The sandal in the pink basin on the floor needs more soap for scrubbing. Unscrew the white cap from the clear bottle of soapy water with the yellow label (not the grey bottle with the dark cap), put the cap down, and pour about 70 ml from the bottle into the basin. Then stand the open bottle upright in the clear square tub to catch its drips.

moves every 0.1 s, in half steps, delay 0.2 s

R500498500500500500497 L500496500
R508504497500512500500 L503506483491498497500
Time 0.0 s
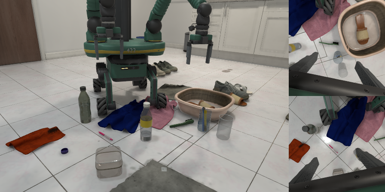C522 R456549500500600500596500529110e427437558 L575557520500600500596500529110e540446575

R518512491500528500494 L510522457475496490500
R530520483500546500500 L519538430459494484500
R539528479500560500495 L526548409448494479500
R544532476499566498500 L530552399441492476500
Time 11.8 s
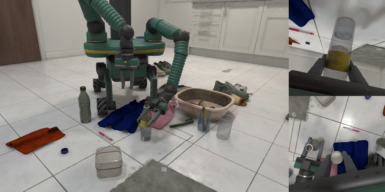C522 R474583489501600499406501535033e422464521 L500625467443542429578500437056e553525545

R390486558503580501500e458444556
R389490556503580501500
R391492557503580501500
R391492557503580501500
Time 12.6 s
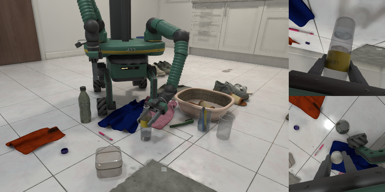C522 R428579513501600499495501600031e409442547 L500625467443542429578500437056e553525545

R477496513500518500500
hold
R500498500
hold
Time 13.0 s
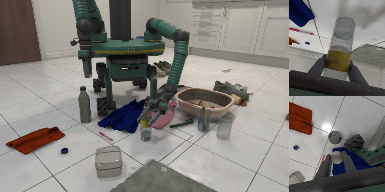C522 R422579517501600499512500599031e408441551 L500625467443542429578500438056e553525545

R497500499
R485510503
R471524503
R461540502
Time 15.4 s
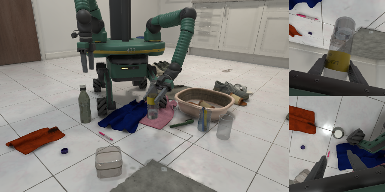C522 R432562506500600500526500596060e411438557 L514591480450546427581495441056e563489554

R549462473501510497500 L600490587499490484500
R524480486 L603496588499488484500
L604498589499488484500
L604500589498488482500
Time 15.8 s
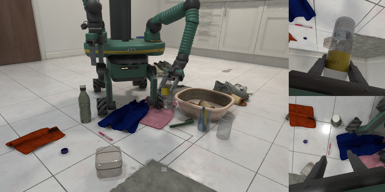C522 R441556501500600500533500595060e414438556 L533589495460550423584486447056e569479565

L603500591500488481500
L604500589501486483500
L604500589500486481500
L604504589498484479500
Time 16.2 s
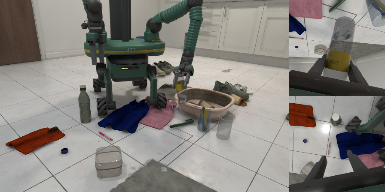C522 R441556501501600500532500595060e414438556 L555590514475554420586475456056e575475577

L606506588499482477500e527500556
L604508589500482474500e526506555
L605510591500480471500e524510551
L607510590500478471500e523516550
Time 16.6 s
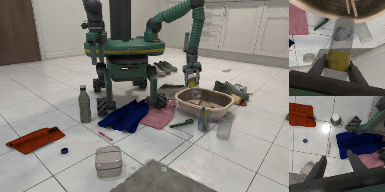C522 R441556501501600500532500595060e414438555 L578591533494556417585460466056e581475588

L606510588501478468500
L606512588501478466500
L601514584502480463500
L586520568506484458500
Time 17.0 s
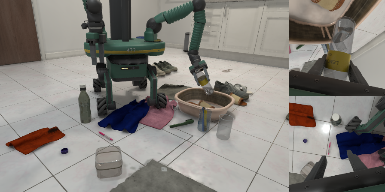C522 R441556501501600500532500595060e414438555 L601594552520555419578441479056e586479599

L567524547510488453500
L548528529513494451500
L535530517513496451500
L524532508513498453500
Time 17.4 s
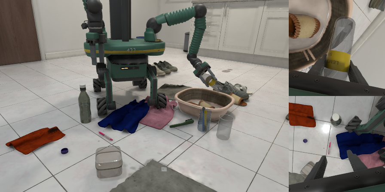C522 R441556501501600500532500595060e414438555 L616600563543549424556420480056e590490602

L517530503513498458500
L511524502511500466500
L508518502509500473500
L504510499505500482500
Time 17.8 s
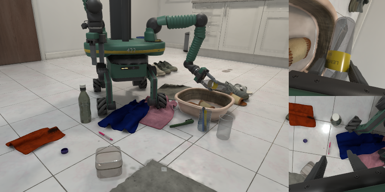C522 R441556501501600500532500595060e414438555 L621607565557540428530408473056e592503601

L502504499502500489500e502520506
L500498500501500494500
hold
hold
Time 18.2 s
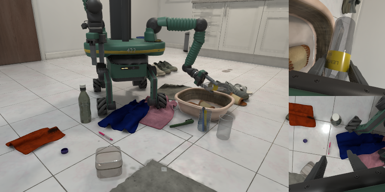C522 R441556501501600500532500595060e414438556 L622609565561536429521407471056e593508601

hold
L500496500
hold
hold
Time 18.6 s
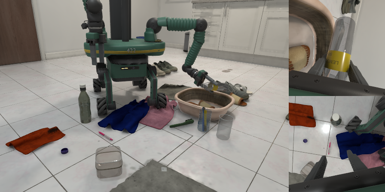C522 R441556501501600500532500595060e414438556 L622609565561536429521407471056e593508601

hold
hold
hold
hold
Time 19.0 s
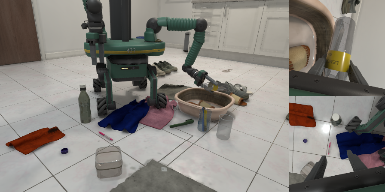C522 R441556501501600500532500595060e414438556 L622609565561536429521407471056e593508601

hold
hold
hold
hold
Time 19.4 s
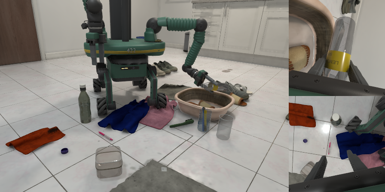C522 R441556501501600500532500595060e414438556 L622609565561536429521407471056e593508601

hold
hold
hold
hold
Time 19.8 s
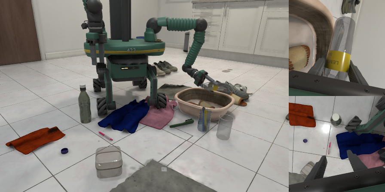C522 R441556501501600500532500595060e414438556 L622609565561536429521407471056e593508601

hold
hold
hold
hold
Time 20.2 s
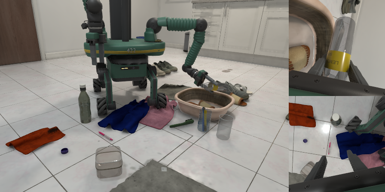C522 R441556501501600500532500595060e414438556 L622609565561536429521407471056e593508601

hold
hold
hold
hold
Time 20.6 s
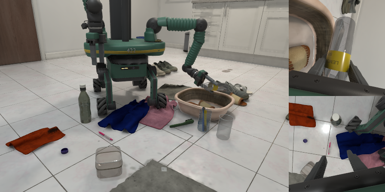C522 R441556501501600500532500595060e414438556 L622609565561536429521407471056e593508601

hold
hold
hold
hold
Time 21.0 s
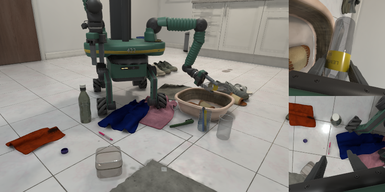C522 R441556501501600500532500595060e414438556 L622609565561536429521407471056e593508601

hold
hold
hold
hold
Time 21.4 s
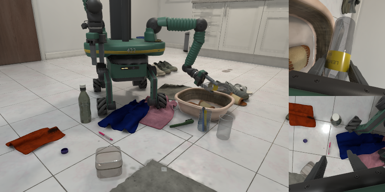C522 R441556501501600500532500595060e414438556 L622609565561536429521407471056e593508601

hold
hold
hold
hold
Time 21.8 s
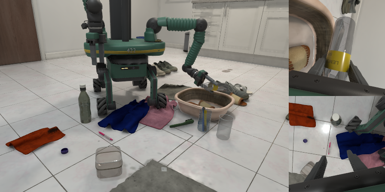C522 R441556501501600500532500595060e414438556 L622609565561536429521407471056e593508601

hold
hold
hold
hold
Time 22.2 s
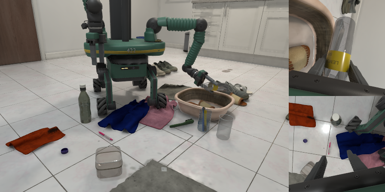C522 R441556501501600500532500595060e414438556 L622609565561536429521407471056e593508601

hold
hold
hold
hold
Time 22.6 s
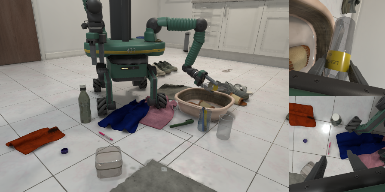C522 R441556501501600500532500595060e414438556 L622609565561536429521407471056e593508601

hold
hold
hold
hold
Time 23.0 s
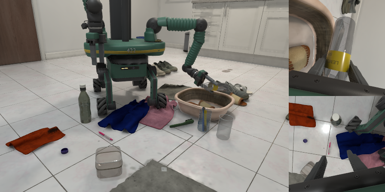C522 R441556501501600500532500595060e414438556 L622609565561536429521407471056e593508601

hold
hold
hold
L500502500502500492500
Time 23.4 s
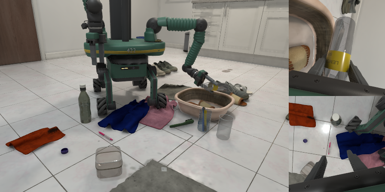C522 R441556501501600500532500595060e414438556 L622609565561536429521407471056e593508601

L501506502505498485500
L501502502506498484500
L503490501505500485500
L501486502505500485500
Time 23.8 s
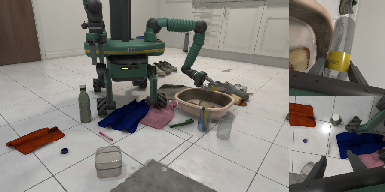C522 R441556501501600500532500595060e414438556 L622610565564533431514406468056e593512600

L501484502505500485500
L500482500503500486500
L500482500503500486500
L500488500502500489500
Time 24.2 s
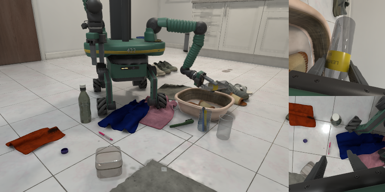C522 R441556501501600500532500595060e414438556 L622608565567528431504406465056e592513599

L500492500
L500494500501500497500
L500494500
L500494500
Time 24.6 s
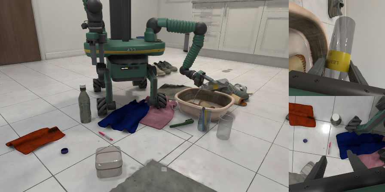C522 R441556501501600500532500595060e414438556 L622607565568526432499407464056e592514599

L500494500501500497500
L498494501
L498494501501500497500
hold
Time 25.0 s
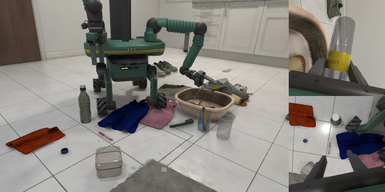C522 R441556501501600500532500595060e414438556 L622606565569525432498407464056e592514598

L499494498501500497500
L499494498501500497500
L500492500501500497500
L498492501501500497500
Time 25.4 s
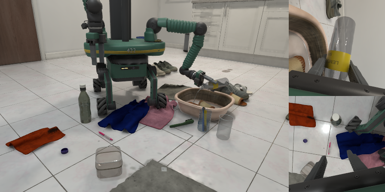C522 R441556501501600500532500595060e414438556 L622606565569524432497407463056e592514598

L498492501501500497500
L500494500501500497500
L500494500501500494500
L500492500501500494500
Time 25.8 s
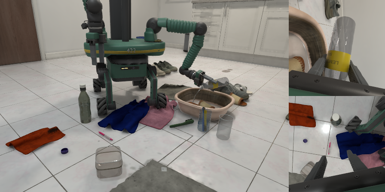C522 R441556501501600500532500595060e414438556 L622605565570524432495407463056e592514598

L498492501501500494500
L498490501501500494500
hold
L500502500498500508500
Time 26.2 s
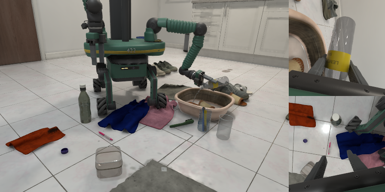C522 R441556501501600500532500595060e414438556 L622604565570521432491408462056e592515597

L500516500494500520500
L500526500489500531500
L497526499488500539500e503484519
L494504499487500542500
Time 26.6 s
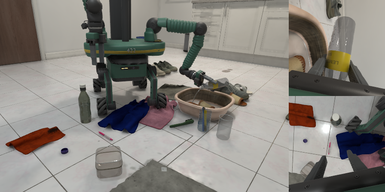C522 R441556501501600500532500595060e414438556 L622608565567527431503406466056e592514599

L492476498486500545500
L482456495485502553500
L472448490484502559500
L463444484482500560500
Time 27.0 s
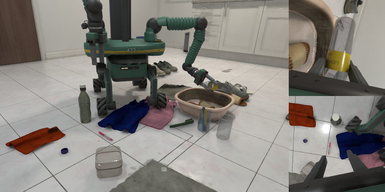C522 R441556501501600500532500595060e414438556 L620605565555542428536410476056e592500601

L456442476480500561500
L445438467479502562500
L435434456479504562500
L425430444482504560500
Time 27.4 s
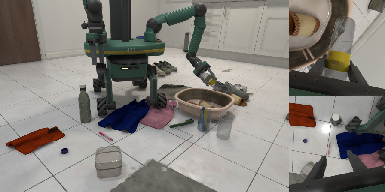C522 R441556501501600500532500595060e414438556 L611594560534552421573433487056e587481603

L417428435482506557500
L411428427485506553500
L410430425484508549500e467452486
L409428423485508546500e468460488
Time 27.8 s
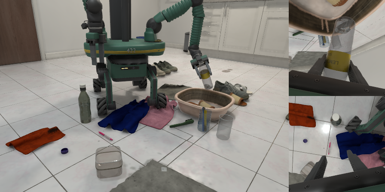C522 R441556501501600500532500595060e414438556 L594580547510552415594467491056e579467600

L414432427485508543500
L434448443490506533500
L457466464493504519500
L479480483495502511500
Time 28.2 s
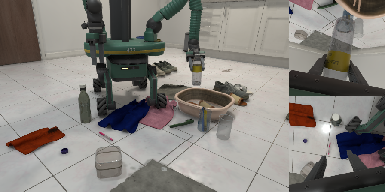C522 R441556501501600500532500595060e414438556 L577567533491545411599496488056e573459597

hold
hold
hold
hold
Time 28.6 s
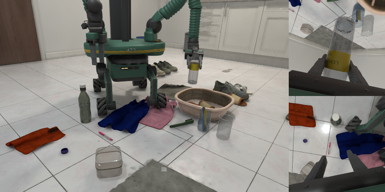C522 R441556501501600500532500595060e414438556 L574565531488542410599501487056e572459597

hold
hold
hold
hold
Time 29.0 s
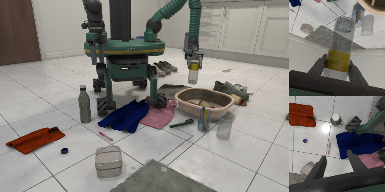C522 R441556501501600500532500595060e414438556 L574565531488542410599501487056e572459597

hold
hold
hold
hold
